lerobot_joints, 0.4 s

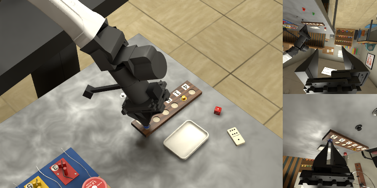R joints 20 37 92 21 89 0, 522 -128 29, 46 19 -87, -35 94 2, 8. L joints 18 -59 161 12 87 12, 295 206 169, 86 -33 -39, 26 94 -22, 75. Camera 956 -634 952, -42 47 -78, 76 65 -1
{"right_j1.pos": 20.1, "right_j2.pos": 37.4, "right_j3.pos": 91.6, "right_j4.pos": 21.0, "right_j5.pos": 89.1, "right_j6.pos": 0.4, "right_grip.pos": 11, "left_j1.pos": 17.7, "left_j2.pos": -59.3, "left_j3.pos": 160.8, "left_j4.pos": 11.6, "left_j5.pos": 87.0, "left_j6.pos": 12.3, "left_grip.pos": 100}

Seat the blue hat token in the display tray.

{"right_j1.pos": 20.1, "right_j2.pos": 37.8, "right_j3.pos": 91.8, "right_j4.pos": 20.2, "right_j5.pos": 89.1, "right_j6.pos": 0.4, "right_grip.pos": 5, "left_j1.pos": 17.7, "left_j2.pos": -59.3, "left_j3.pos": 160.8, "left_j4.pos": 11.6, "left_j5.pos": 87.0, "left_j6.pos": 12.3, "left_grip.pos": 100}
